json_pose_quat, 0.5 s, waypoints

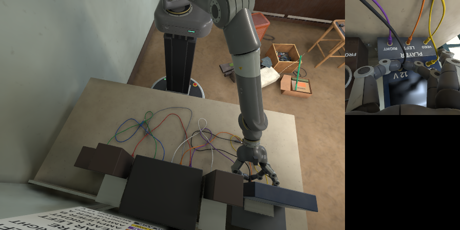R 752 479 109, 65 27 -71, -18 96 21, 4, tips 0 -16 158, 30 97 175, 0 11 159, -30 94 176. Base. Camera 876 157 863, -42 -10 -90, -22 98 0
{"arm": {"position": [0.752, 0.479, 0.109], "rotation": [0.359, -0.045, 0.923, 0.130], "gripper": 0.004, "thumb": [0.000, -0.016, 0.158], "index": [0.030, 0.097, 0.175], "middle": [0.000, 0.011, 0.159], "ring": [-0.030, 0.094, 0.176]}, "base": [0.000, 0.000, 0.000]}

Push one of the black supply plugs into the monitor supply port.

{"arm": {"position": [0.766, 0.478, 0.113], "rotation": [0.362, -0.045, 0.922, 0.129], "gripper": 0.000, "thumb": [0.000, -0.001, 0.149], "index": [0.030, 0.094, 0.177], "middle": [0.000, -0.010, 0.146]}}
